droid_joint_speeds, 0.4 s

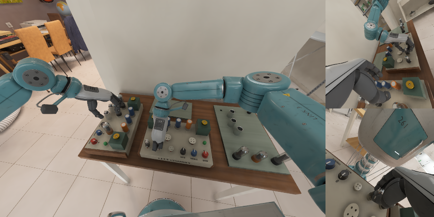R joints 91 17 -101 89 122 -76 -95, 364 -21 102, 2 3 -100, -93 36 -1, 11, tips 14 32 124, 21 57 125, 4 60 125. L joints 70 53 -53 114 88 -74 -11, 460 175 215, 1 1 -100, -43 90 0, 45, tips 15 -17 124, 21 -77 125, 4 -77 125. Torso joints 314. Base. Head -6 47. Camera 145 -9 550, 68 -7 -73, -11 -99 0

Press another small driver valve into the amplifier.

[-0.05, 0.00, -0.02, -0.02, -0.03, 0.02, -0.03, 1.00, 0.004, 0.001, 0.001, 0.000, 0.000, 0.000, 0.000, 0.000, 0.000, 0.00, 0.00, 0.00, -0.01, 0.00, 0.00, 0.00, 0.53, 0.000, 0.000, 0.000, 0.000, 0.000, 0.000, 0.000, 0.000, 0.000, 0.000, 0.000, 0.000, 0.000, 0.00, 0.00]
